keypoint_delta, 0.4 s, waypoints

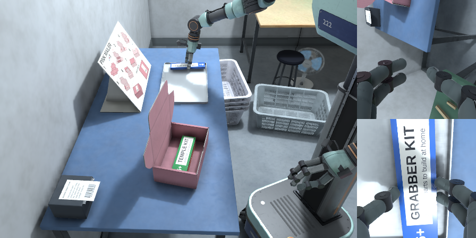R 35 844 1452, -16 99 1, 2 -1 100, 47, tips 0 -31 144, 12 33 146, -12 33 146. L 321 692 525, -76 64 -4, 64 77 3, 28, tips 0 23 146, 12 -22 147, -12 -22 147. Base. Camera 877, -2 65 76, 100 2 0

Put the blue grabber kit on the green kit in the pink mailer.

R503451459506500509492501478t500529489i500474493m500474493 L501500500503502501497496500t500501500i500500500m500500500 B500500500
